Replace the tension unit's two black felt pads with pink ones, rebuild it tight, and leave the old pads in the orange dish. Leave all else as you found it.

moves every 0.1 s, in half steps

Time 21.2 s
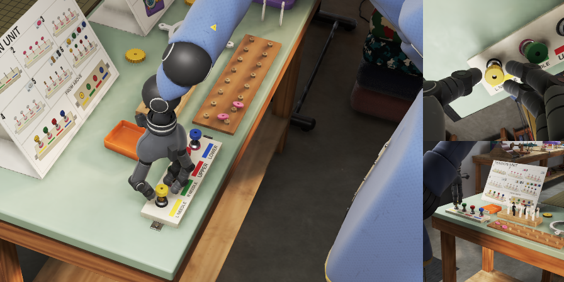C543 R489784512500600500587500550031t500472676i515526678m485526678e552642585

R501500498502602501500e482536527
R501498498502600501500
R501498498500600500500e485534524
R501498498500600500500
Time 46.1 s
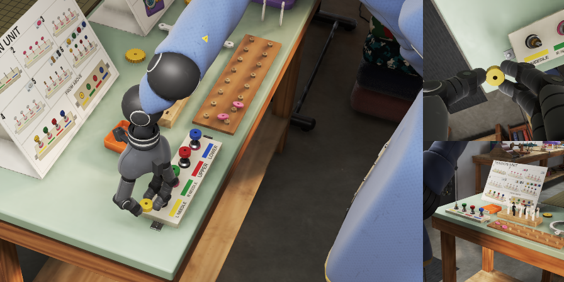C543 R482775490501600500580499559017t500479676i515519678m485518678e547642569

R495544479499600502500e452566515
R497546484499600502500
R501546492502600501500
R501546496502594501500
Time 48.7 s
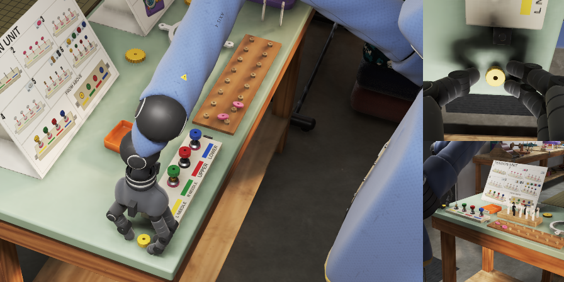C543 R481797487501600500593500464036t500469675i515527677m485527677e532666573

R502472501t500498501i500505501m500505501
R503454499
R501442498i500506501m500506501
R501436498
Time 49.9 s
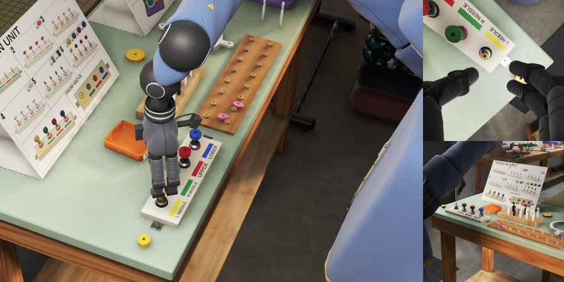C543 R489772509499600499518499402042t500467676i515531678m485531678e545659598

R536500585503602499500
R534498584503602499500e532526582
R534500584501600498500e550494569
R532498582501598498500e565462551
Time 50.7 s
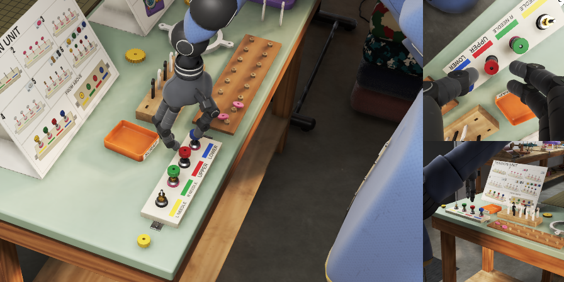C543 R502772542499600500409499458042t500467676i515531678m485531678e566654624

R506498513501520498500e509504512
hold
hold
hold
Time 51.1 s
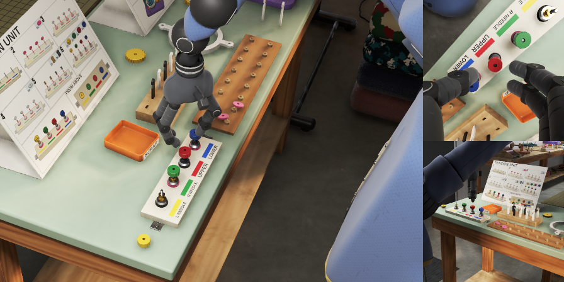C543 R502772543500600500407500463042t500467676i515531678m485531678e568654625

R501498498
R501506498500504500500
R499520497500514500500t500503500i500498500m500498500
R499536497502520501500t500502500
R499546497502518501500i500499500m500499500
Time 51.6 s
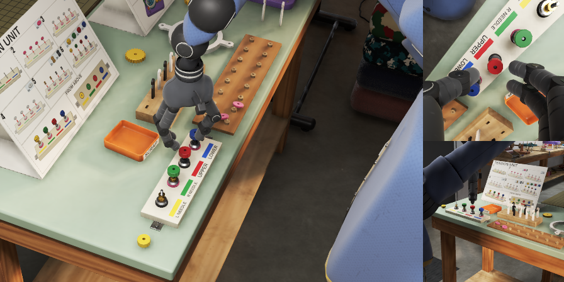C543 R502777543500600500404500471039t500469676i515530678m485530678e565657626

R499546496500514500500t500505499i500496499m500496499
R501536496t500501500i500500501m500500501e485524505
R501522496t500503500i500497500m500497500
R501508496t500500501i500499501m500499501
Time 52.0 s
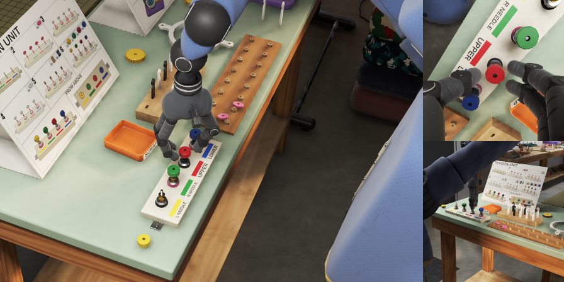C543 R502785543501600500403501477035t500472676i515529678m485529678e562662626

Rt500502500i500498500m500498500
Rt500499500
hold
Rt500504500i500495500m500495500
R499498497
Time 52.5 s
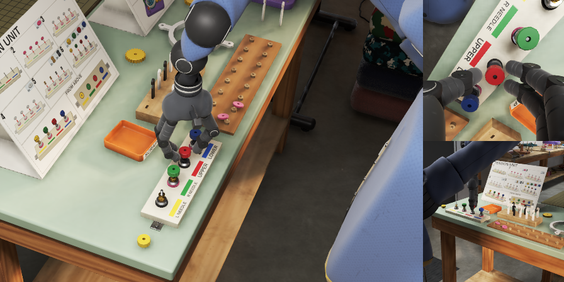C543 R502785543500600500403500476029t500474676i515525678m485525678e562662626

Ri500495500m500495500
R501500498502498501500t500504500i500495500m500495500
R501500498t500504500i500495500m500495500
R501500498t500499500i500495500m500495500
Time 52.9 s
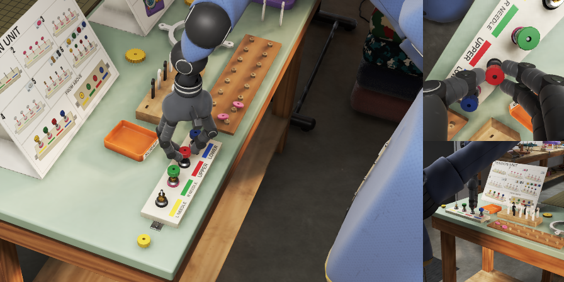C543 R502785543500600501403500476019t500477677i515519679m485519678e562662626

Rt500499500i500494500m500495500
R501500498500498500500t500502499i500498499m500499499
Rt500507498i500497498m500498498
Rt500510497i500494497m500495498
R501498498500480500500t500511497i500492497m500493498
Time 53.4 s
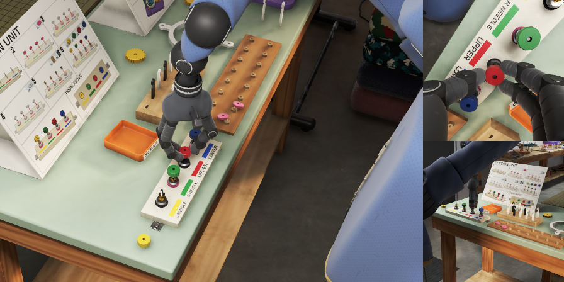C543 R502785543500600500403500475017t500478676i515519678m485517678e562662626

R499498497500442500500
R499498497500412500500t500509497e507482492
R499498497500400500500m500495498
R499498497500400500500e507476487
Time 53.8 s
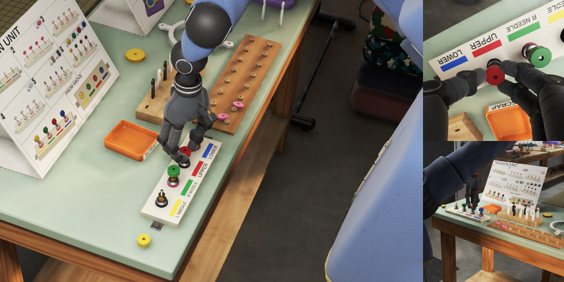C543 R502785543500600500431500428016t500479676i515518678m485517678e563659624

R499498497500400500500
R499498497500400500500e507478486
R499498497500400500500
R501498498500400500500e505478485
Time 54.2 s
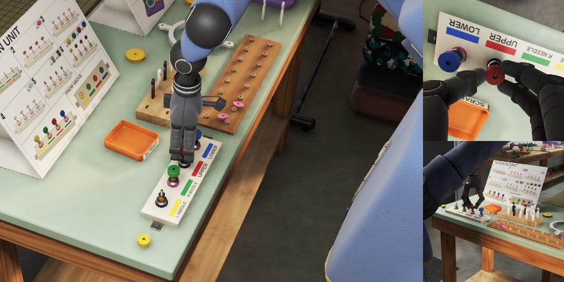C543 R501785543500600500498500400016t500479676i515518678m485517677e564654621

R501498496500400500500
R501498496500400500500e507476481
R501498496500400500500
R501498496500398500500e505476479
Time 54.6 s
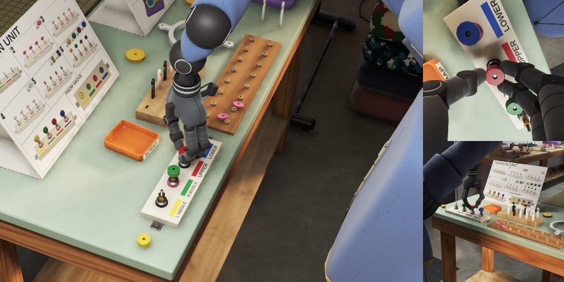C543 R501785543500600500566500425016t500479676i515518678m485517677e566648617

R501498498500400500500
R501498496500398500500e505476479
R501498498500398500500
R503498499500398500500e506476477
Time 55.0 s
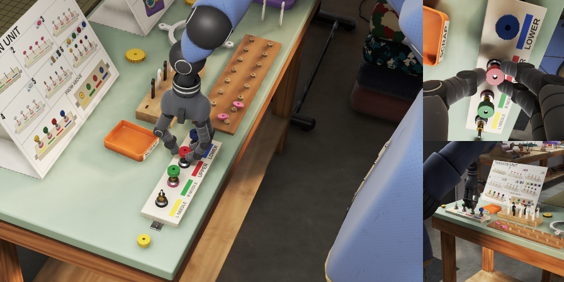C543 R501785543500600500598500480016t500479676i515518678m485517677e567643612

R503498499500400500500
R503498499500402500500
R503498499500400500500e507476475
R503498499500400500500
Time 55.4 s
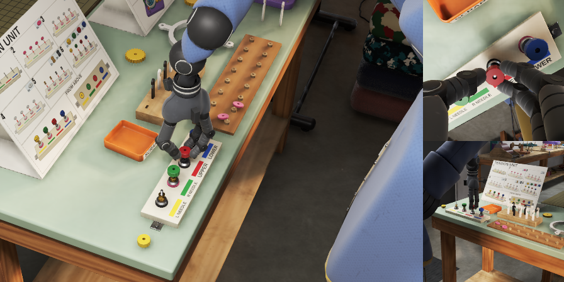C543 R501785543500600500581500558016t500479676i515518678m485517677e569637607

R503498499500398500500
R503498499500400500500e508476473
R502498501500400500500
R501498498500400500500
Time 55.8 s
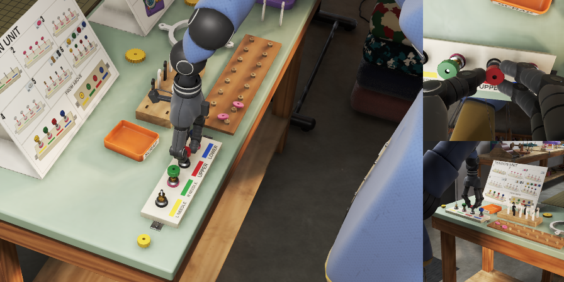C543 R502785543500600500521500598016t500479676i515518678m485516677e570632600

R500498500500400500500e506478470
R500496500499398502500
R500498500499398502500e508478467
R500498500500400500500
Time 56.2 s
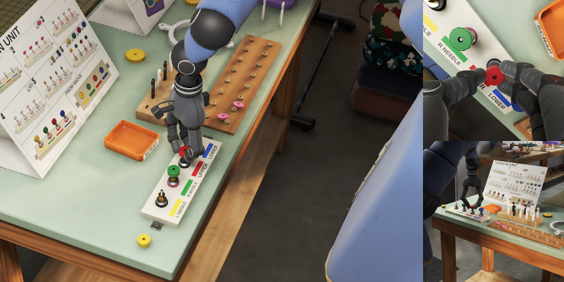C543 R502785543500600500448500586016t500479676i515518678m485516677e572627593

R501496498500426500500
R499498497500464500500
hold
hold
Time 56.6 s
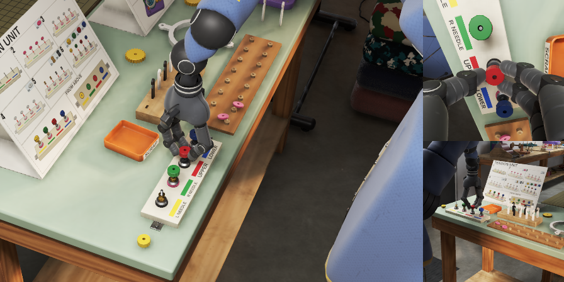C543 R502785543500600500423500564016t500478676i515518678m485516677e573625590

Rt500507497i500495498m500497499
Rt500502500i500498500m500499500
R501496498502502501500t500499500i500501500m500501500
R501494498502510501500t500498500i500502500m500502500
R499494496500544500500t500497500i500504500m500504500
R499496496500580500500t500496500i500505500m500506500e494518528
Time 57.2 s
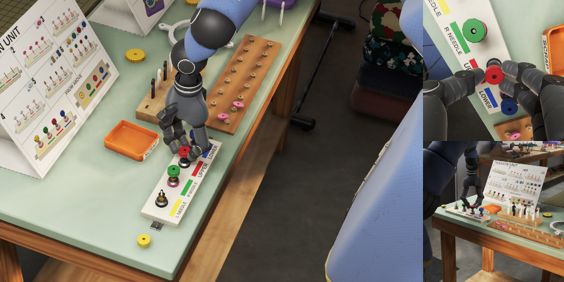C543 R502784543500600500438500579022t500475677i515521678m485520678e573626592

R499498497500596500500i500506500m500506500
R499498497500600500500m500505500
R499498496500602500500e490524533
R501500496502602501500
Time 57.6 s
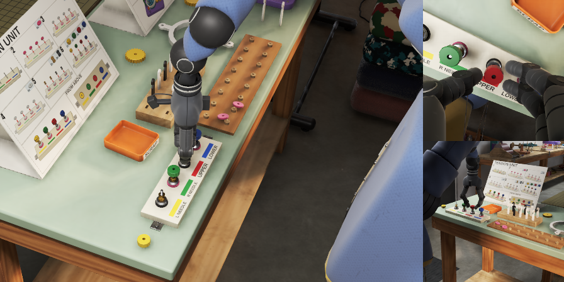C543 R502785543500600500507500600030t500473677i515526678m485525678e571630598

R499498496502602501500
R499498497500600500500e489528532
R498498499500600500500
R500498500502600501500
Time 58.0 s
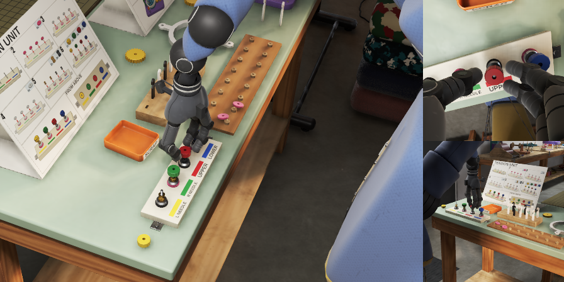C543 R501784543500600500572500569031t500473677i515526678m485525678e570635605

R501500496500602500500e490528528
R501500496500602500500
R499498497500602500500
R498498499500600500500e491528524
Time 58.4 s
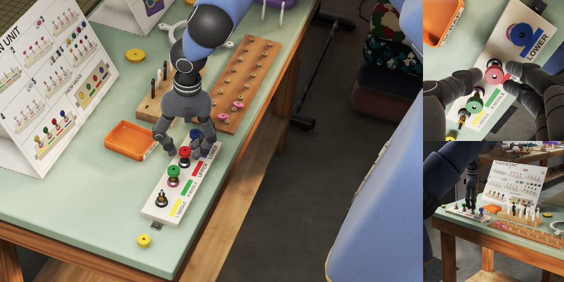C543 R501784543499600499600501501031t500473677i515526678m485525678e568641611

R500498500500600500500
R503498499503600499500
R501498496501600498500e489528519
R501500496500600500500
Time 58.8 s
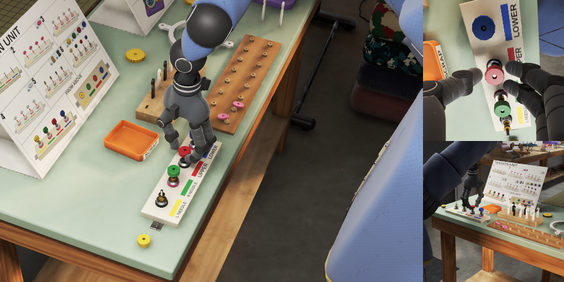C543 R501785543500600500575500433031t500473677i515526678m485525678e566646616

R501498498502600501500e493526521
R503498499500602500500
R501498498500600500500e493526519
R501498498500600500500
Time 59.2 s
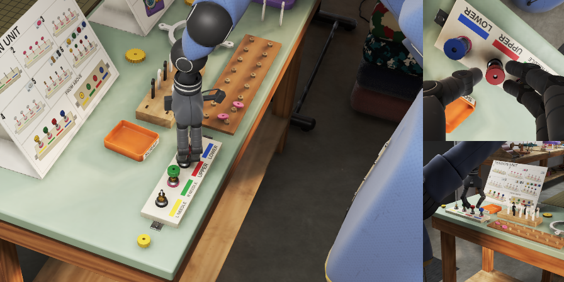C543 R501784544500600500519500402031t500473677i515526678m485525678e565652620

R501498496500600500500e490526516
R503498497500600500500
R503498497500600500500e493526514
R501500498500598500500
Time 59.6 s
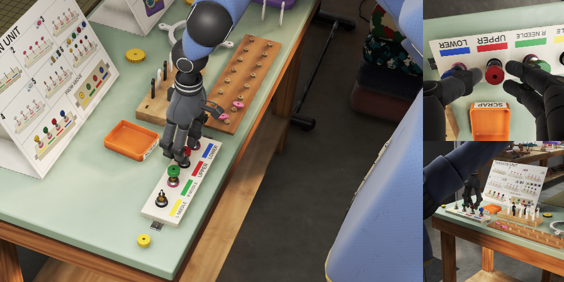C543 R502784543499600500440500420031t500473677i515526678m485525678e564657624

R501498498500596500500e492524510
R501498496500596500500
R502498494500588500500
R501500496500556500500
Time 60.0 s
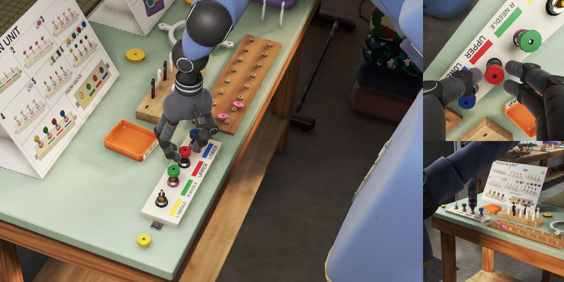C543 R502785543499600500404499473031t500473677i515526678m485525678e563662627

R501498498501522498500
hold
hold
R499500496t500505500i500496500m500497500
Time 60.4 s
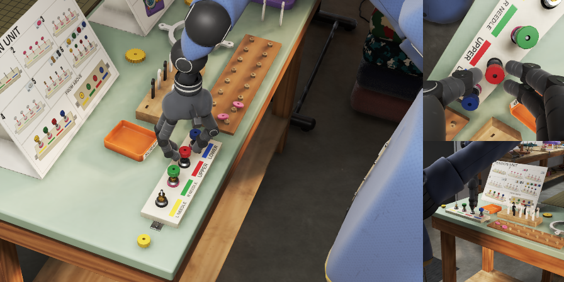C543 R502784543500600500403500477030t500473677i515526678m485525678e562663627

Ri500495500m500496500
R501500496t500506500i500495500
R501500496499498502500t500501500i500495500m500496501
Ri500495500m500496501
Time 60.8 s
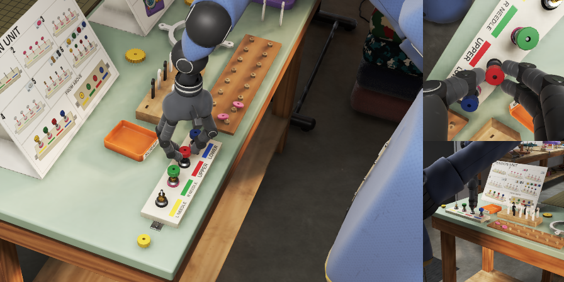C543 R502785543500600500403499476021t500477677i515520678m485521678e562663627

R501500498500498500500i500495500m500495500
Ri500499500m500494500
R501500496t500503499i500498499m500498499
Rt500507498i500495498m500496498
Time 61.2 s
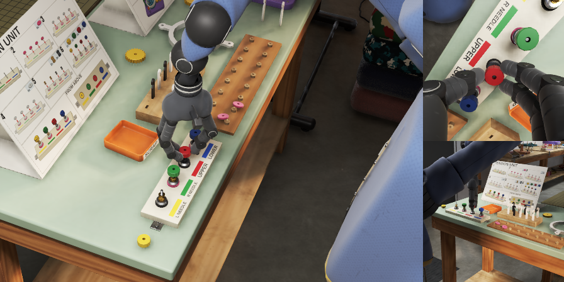C543 R502785543500600500403500475019t500477677i515519678m485518679e562663627

R501500498502492501500t500510496i500493497m500494497e499494496
R501500498502458501500t500511496i500492497m500492497e503486491
R501498498500420500500t500507497i500494498m500495498
R499498497500402500500t500508497m500494498e505482491
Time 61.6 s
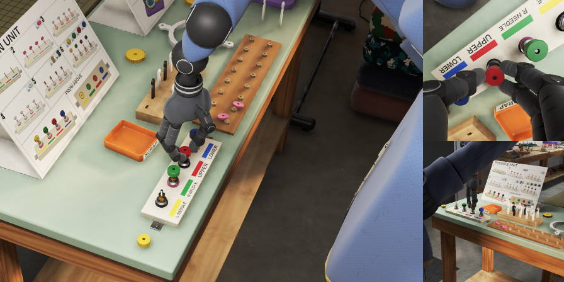C543 R502785543500600500415500448017t500478676i515518678m485518678e563661625

R499498497500400500500i500493498
R499498497500400500500t500510497i500492498m500493498e505476485
R499498497500400500500
R499498497502398501500
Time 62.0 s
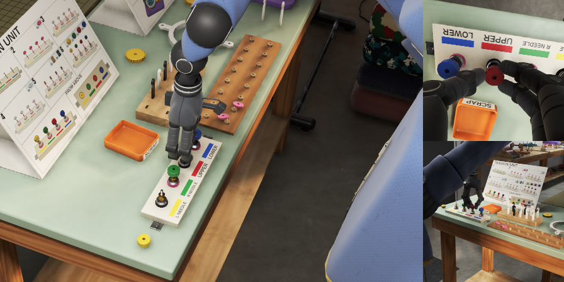C543 R501785543500600500481500402017t500478676i515518678m485517678e564655622

R499498497500398500500e504478482
R499498497500400500500
R499498496500400500500e507476481
R499498496500400500500
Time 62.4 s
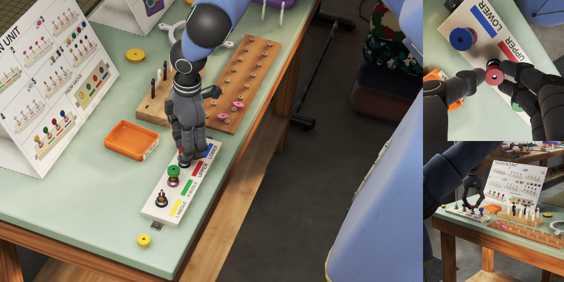C543 R501785543500600500544500410017t500478676i515518678m485518678e565650618

R499498496502398501500
R499498496502400501500e505476479
R499498496500400500500
R501498496500400500500e507476479
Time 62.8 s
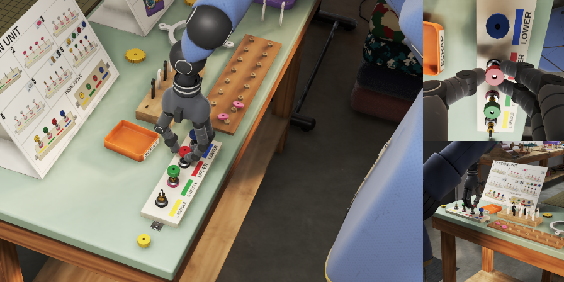C543 R501785543500600500596500472017t500478676i515518678m485518678e567645614

R501498496500400500500
R501498496500400500500e506476477
R501498496500398500500
R501498496500398500500e506476477
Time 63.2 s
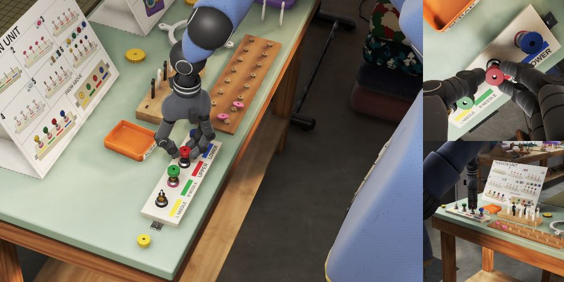C543 R501785543500600500590500544017t500478676i515518678m485518678e568639608

R501498496500400500500
R501498496500400500500e507478475
R501498496500400500500
R501498496500400500500e507478475
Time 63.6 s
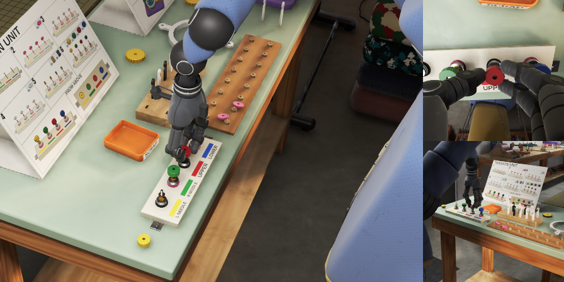C543 R501785542500600501545500589017t500478676i515518678m485518678e570634602

R503498499500398500500
R503498499500398500500e508478473
R501498498498398499500
R501498498500400500500e506480470
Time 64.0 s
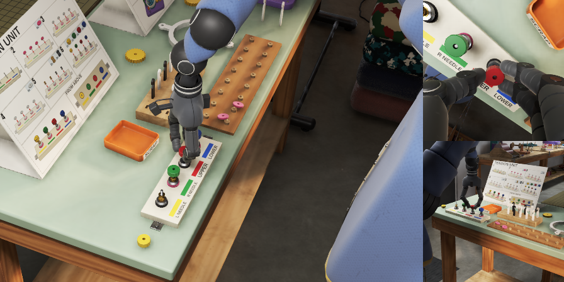C543 R502785543500600500472500596017t500478676i515518678m485518678e571629596

R501498498500400500500
R501498498500412500500e504482470
R501498498500450500500
R501498498500482500500
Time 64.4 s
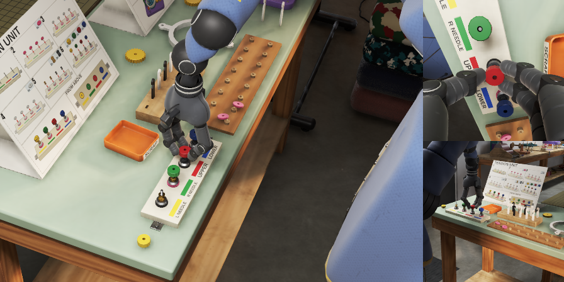C543 R502785543500600500423499564017t500478676i515518678m485518678e573625590

Rt500508497m500494498
Rt500506498i500494498m500496499
Rt500504499i500496499m500497499
R501498496500502500500t500501500i500499500m500499500
Rt500499500i500501500m500501500
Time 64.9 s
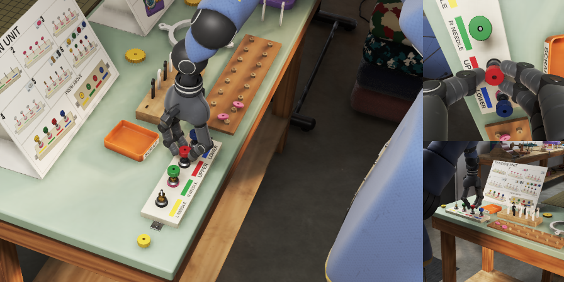C543 R502785543500600500423500564018t500477677i515518679m485518678e573625590

Rt500498500i500502500m500502500
R501496498500514500500t500497500i500503500m500503500
R499496497500550500500t500495500i500507500m500507500
R499498496500584500500t500497500
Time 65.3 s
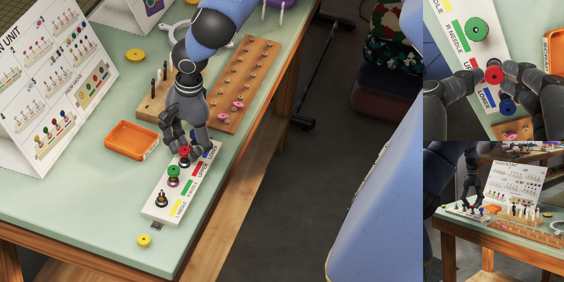C543 R502785543500600500434500575026t500474677i515522679m485522679e573626592

R499498496500598500500e489524530
R499498497500600500500
R499498496502602501500
R499500497502600501500e487526529
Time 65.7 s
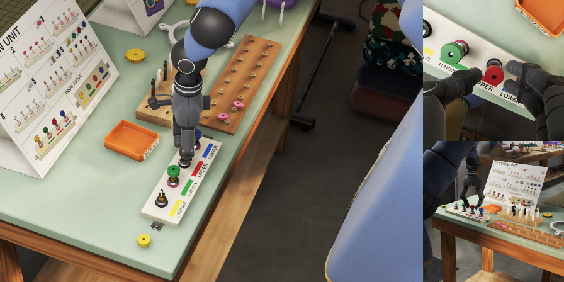C543 R502785543500600500502500600032t500472677i515526679m485526679e571631599

R499498497500600500500
R499498497500602500500e489526530
R499498497500600500500
R501498498500600500500e491526526
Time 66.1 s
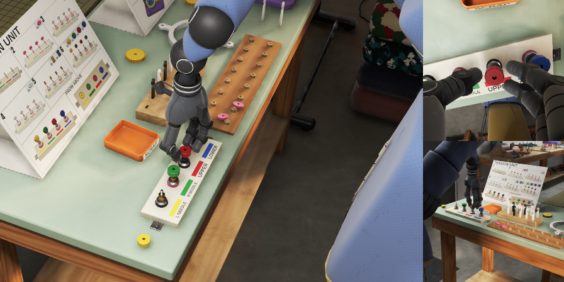C543 R501784543500600500562500578032t500472677i515526679m485526679e569636605

R501500498500600500500
R501498498500600500500
R501498498500600500500e489528524
R501498498502602501500
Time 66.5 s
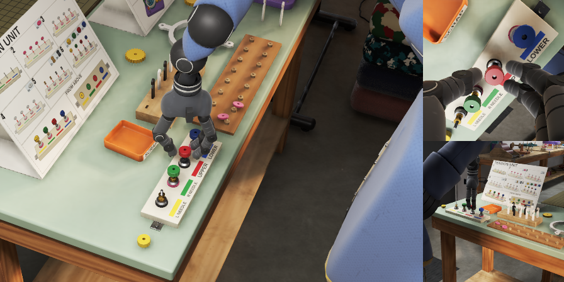C543 R501784543500600500600501507032t500472677i515526679m485526679e568641611

R501500496502602501500e489528519
R501500498500602500500
R501498498500600500500e492528523
R500498500500600500500
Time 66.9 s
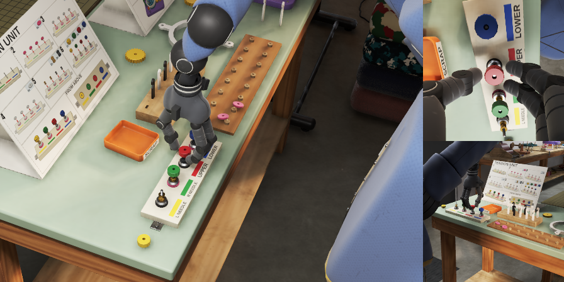C543 R501785543499600500578501438032t500472677i515526679m485526679e566647616

R501498498500600500500e491526520
R503500499500600500500
R501498496500602500500e491526518
R503498497500600500500
